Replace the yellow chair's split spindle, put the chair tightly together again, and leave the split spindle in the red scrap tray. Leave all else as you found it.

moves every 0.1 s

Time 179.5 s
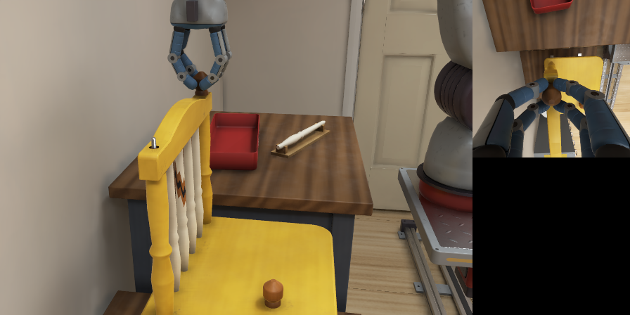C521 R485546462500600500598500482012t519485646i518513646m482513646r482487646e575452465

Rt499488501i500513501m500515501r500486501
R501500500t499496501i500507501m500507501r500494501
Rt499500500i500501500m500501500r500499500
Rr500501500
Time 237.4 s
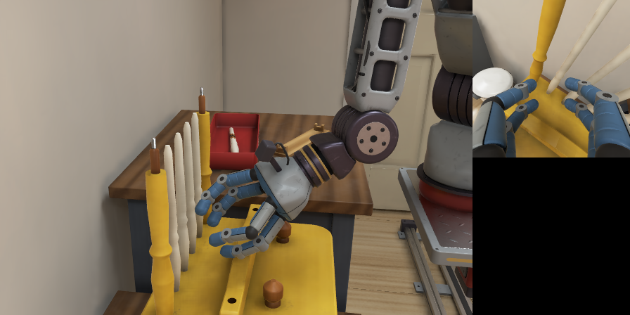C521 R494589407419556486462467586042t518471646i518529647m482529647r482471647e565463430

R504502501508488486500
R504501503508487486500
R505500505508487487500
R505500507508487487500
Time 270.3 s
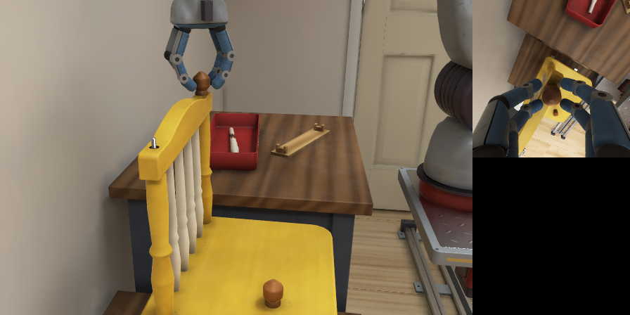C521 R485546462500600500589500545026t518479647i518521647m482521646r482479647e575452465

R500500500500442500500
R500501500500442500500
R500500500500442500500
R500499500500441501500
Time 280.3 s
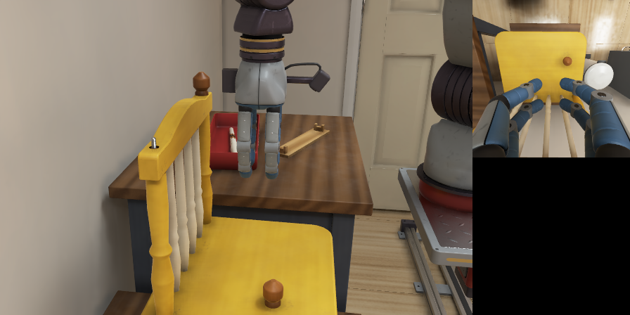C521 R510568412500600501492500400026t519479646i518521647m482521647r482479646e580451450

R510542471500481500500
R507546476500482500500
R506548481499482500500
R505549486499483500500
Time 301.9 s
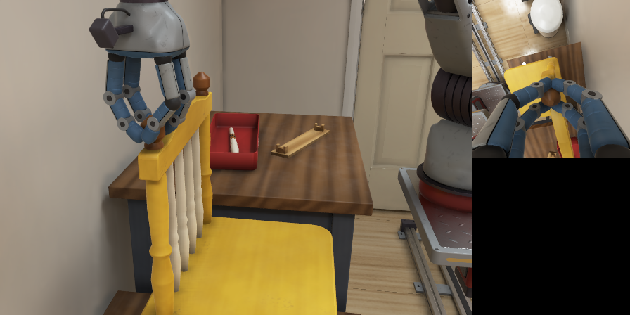C521 R475546394500600500410500544000t520495645i518507645m482506645r482493645e557464437

R500498500499559500500
R500498500500559500500
R500498499500558500500
R500498499500558500500
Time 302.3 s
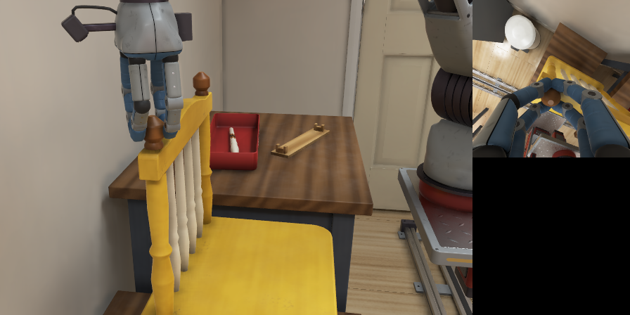C521 R475547394500600500472500596000t520495645i518507645m482506645r482493645e557464437

R500498500500558500500
R500498500500559500500
R500498500500559500500
R499498500500555500500i500480490m500481490r500520490
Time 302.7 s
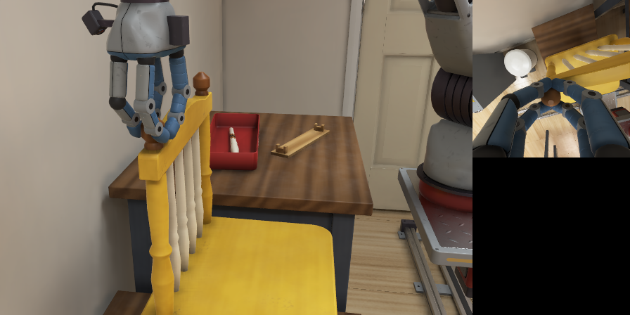C521 R475547394500600500553500585000t520495645i518507645m482506645r482493645e557464438

R499498500500535500500t499506496i500488493m500488493r500512493
Rt499494500i500502499m500503499r500498499
Rt499486502i500512501m500513501r500488501
Rt499485502i500513501m500514501r500486501
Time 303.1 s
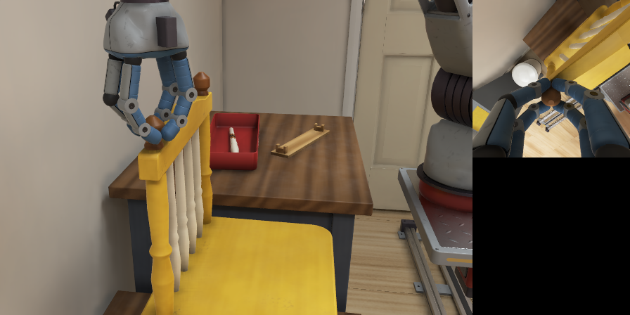C521 R475546393500600500576501565006t519489645i518511645m482510645r482490645e557464437

R500499500t499488502i500513502m500514502r500487502
Rt499496501i500506501m500506501r500494501
Ri500501500m500501500r500499500
Rt500501500
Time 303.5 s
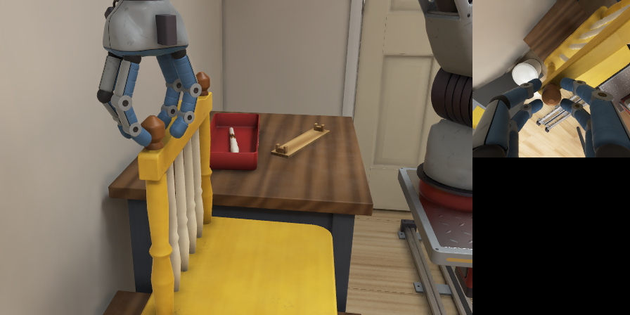C521 R475546393500600500576500565027t518479647i518522647m482522647r482479647e557464438

R500500500500487500500
R500500500500465500500i500499500m500499500r500501500
R500500500500449500500
R500501500500443500500
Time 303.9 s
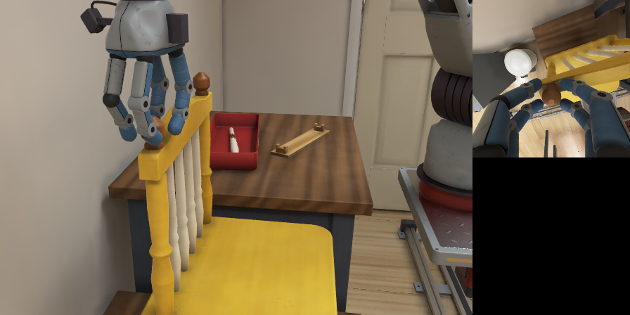C521 R475546393500600500534500594026t518479647i518521646m482521647r482479647e557464437

R500500500500442500500
R500500500500441500500
R500500500500441501500
R500500500500442501500
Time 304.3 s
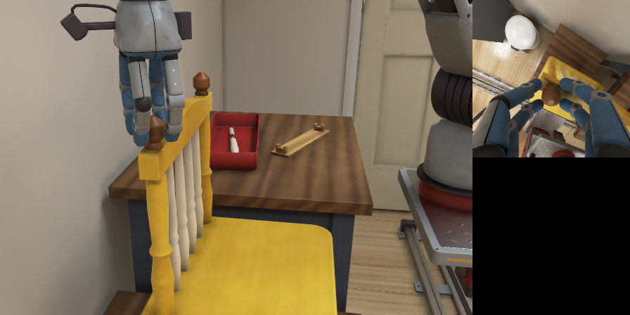C521 R475546393499600500453500588025t518479647i518521646m482521647r482480647e557464437

R501500500500442500500
R500500500500442500500
R500500500500442500500
R500500501500442500500
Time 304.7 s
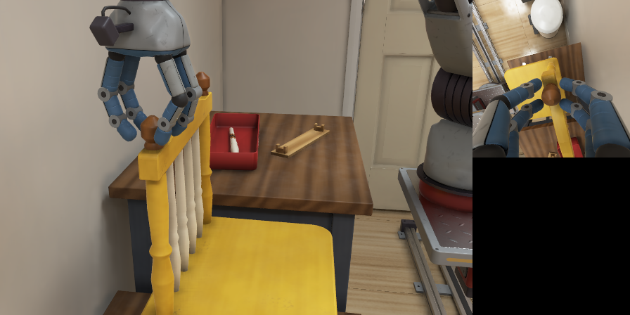C521 R475546393500600500403500525025t518479647i518521646m482521647r482480647e557464437

R500500500500441500500
R500500500500441500500
R500500500500442500500
R500500500500442500500
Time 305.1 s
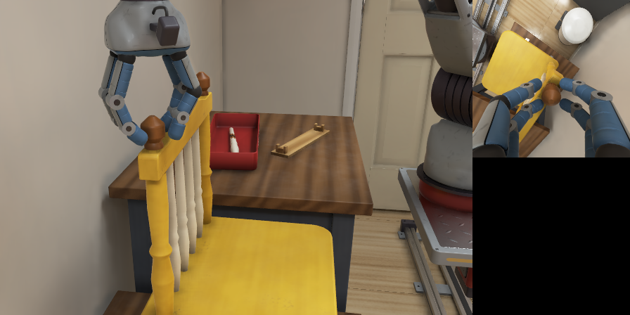C521 R475546394500600500416500445025t518479647i518521646m482521647r482480647e557464437

R500500500500442500500
R500500500500442500500
R500500500500442500500
R500500500500441500500
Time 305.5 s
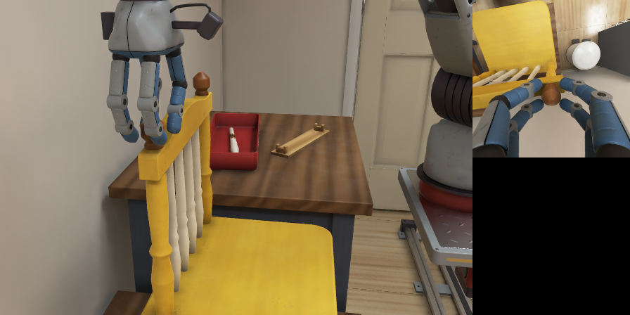C521 R475546394500600500484500401025t518479647i518521646m482521647r482480647e557464437

R500500500500441500500t500505499i500497500m500497500r500503500
R500500500500442500500t500506499i500495500m500495500r500505500
R500500500500442501500t500506500m500495500r500505500
R500500500500442501500t500505500i500495500m500495500r500505500
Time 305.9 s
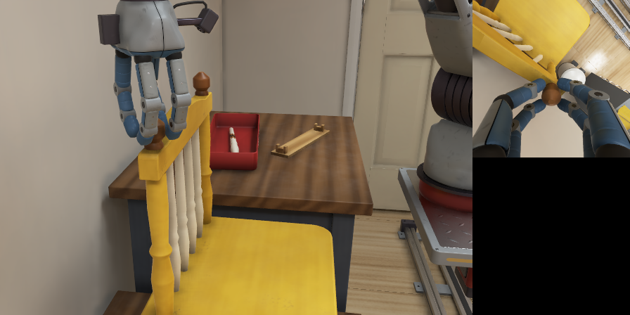C521 R475546394500600500554500416016t518485646i518517646m482517647r482484647e557464437

R500500500500442500500t500504500i500495500m500495500r500505500
R500500500500442500500t500505500i500495500m500495500r500505500
R500500500500442500500t500505500i500495500m500495500r500505500
R500500500500441500500t500499500i500495500m500499500r500505500
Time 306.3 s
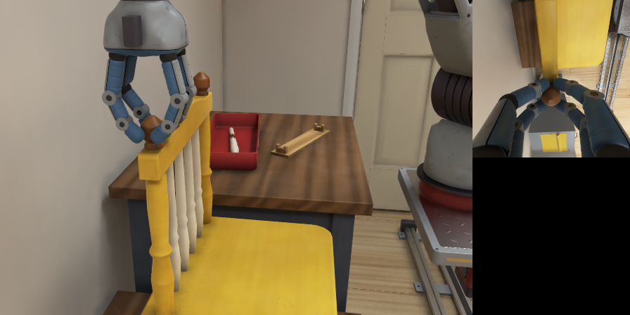C521 R475546394500600500600500493005t519491647i518511647m482511647r482488647e557464438

R500500500500454500500t499500500i500499500m500499500r500502500
R500500500500477500500t500504498i500494497m500494497r500506497
R500500500500507500500t500509497i500490495m500489495r500511494
R500500500500534500500t500510496i500487494m500486494r500515493
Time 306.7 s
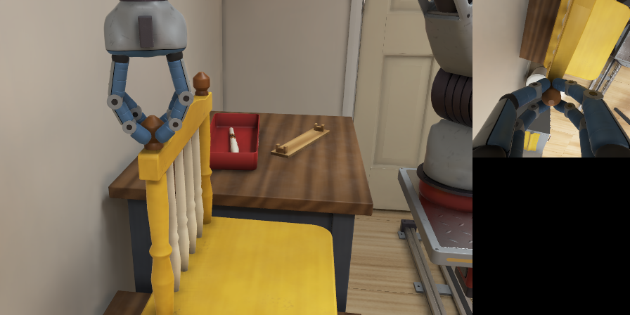C521 R475546394500600500599500512001t519492646i518509646m482510646r482490646e557464437

R500500500500551500500r500513494
R500499500500558500500
R500499500500559500500
R500499500500558500500
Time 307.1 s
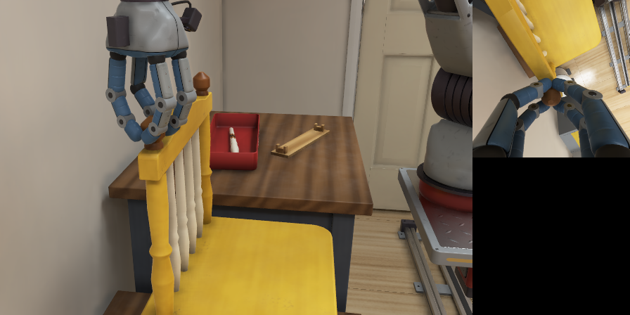C521 R475546394500600500577500436000t519494645i518508646m482509646r482491646e557464437

R500499500500558500500
R500499500500558500500
R499499500500558500500
R499499500500558499500
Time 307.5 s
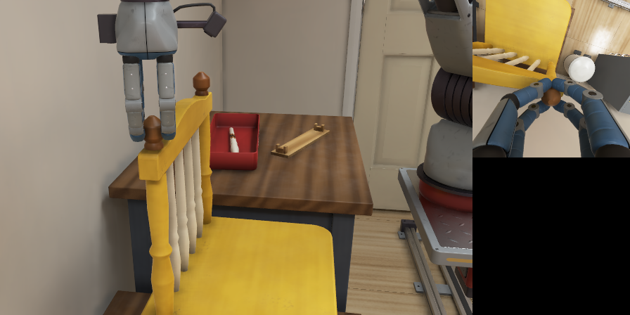C521 R475546393500600500506500400000t519494645i518508646m482509646r482491646e557464437

R500499500500559499500
R500499500500559500500
R500499500500558500500
R500499501500558500500
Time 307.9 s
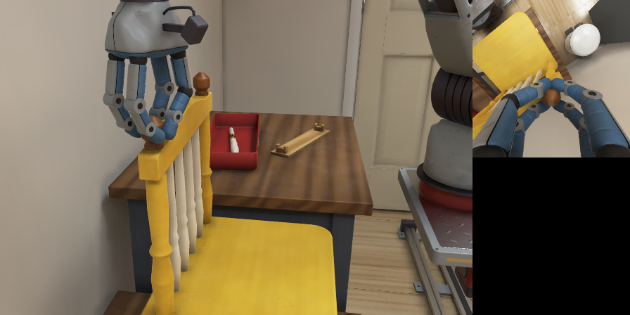C521 R475546393500600500430500429000t519494645i518508646m482509646r482491646e557464437

R500499501500558500500
R500499500500558500500
R500499500500558500500
R500499500500559500500
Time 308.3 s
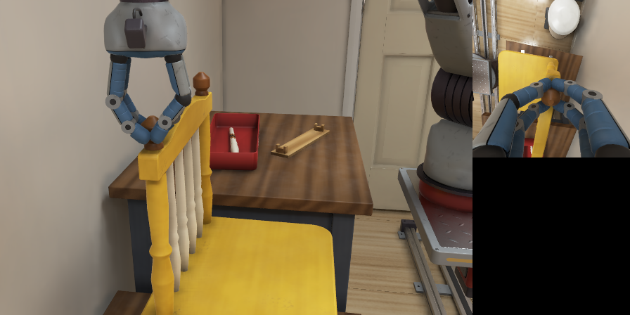C521 R475546393500600500400500503000t519494645i518508646m482509646r482491646e557464437

R500499500499559500500
R500499500499558500500
R500499500500558500500
R500499500500558499500
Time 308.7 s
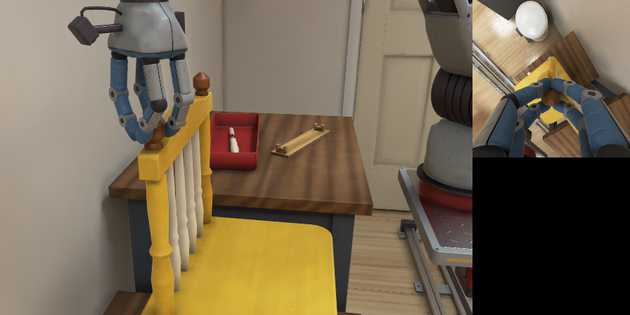C521 R475546394500600500427500569000t519494645i518507645m482509646r482492646e557464437

R500498500500546500500
R500498500500524500500
hold
hold
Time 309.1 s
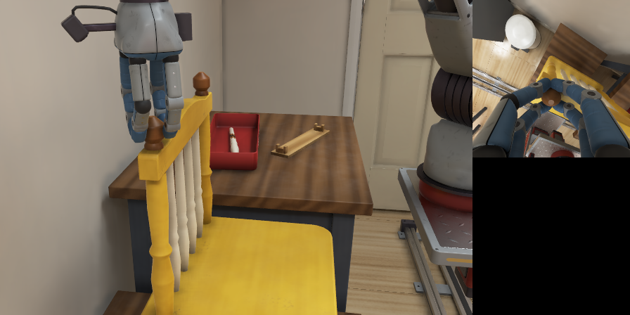C521 R475547394500600500461500592000t519493646i518506645m482508646r482494645e557464437

R500498500500501500500
hold
R500498500500497500500t499506497i500493496m500490496r500508496
R500498500500489500500t499498499i500501499m500499498r500499499
R500498500500487500500t499489501i500511501m500509501r500490501
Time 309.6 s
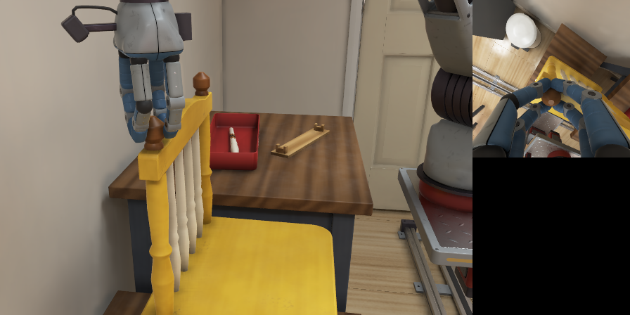C521 R475546394500600500455500589000t519493645i518507645m482508645r482493645e557464437

Rt499486501i500513501m500512501r500487501
Rt499487501i500513501m500513501r500487501
R500501500t500495501i500507501m500507501
Rt500499500i500502500m500502500r500498500
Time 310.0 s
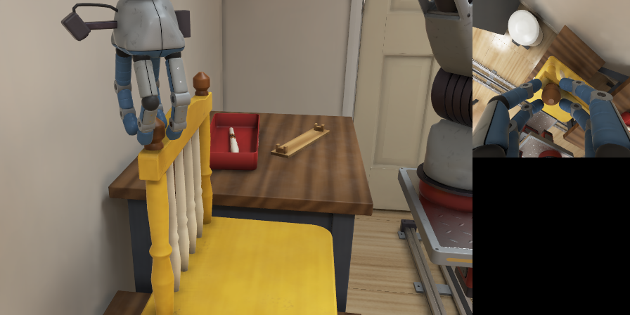C521 R475546393500600500449500586026t518478646i518521646m482521646r482479647e557464437

Rt500501500
R500500500t500498500i500502500m500502500r500499500
R500496500t500494500i500506500m500506500r500495500
R500491500t500491500i500509500m500509500r500491500
R501481500t500490500i500510500m500510500r500490500
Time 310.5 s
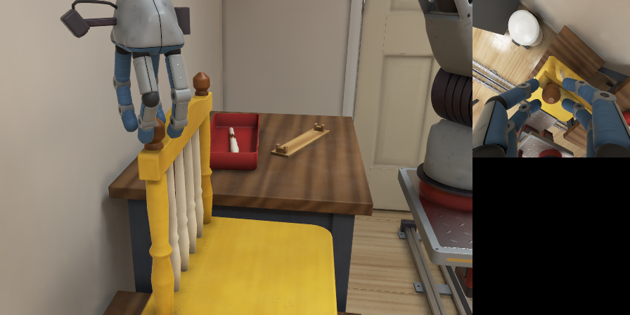C521 R475544393500600500449500586036t518473647i518526646m482526647r482474647e557464438

R503474500
R510470499t500497500
R519471497
R531473495
